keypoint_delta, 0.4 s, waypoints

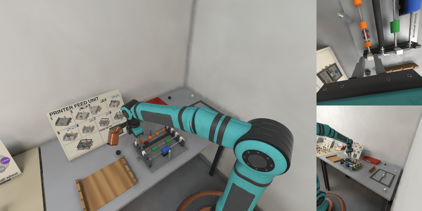R -137 704 593, 0 100 0, 57 0 -82, 27. Camera 793, -1 61 79, 100 1 0

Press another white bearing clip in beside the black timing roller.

R586474622522499513517498510
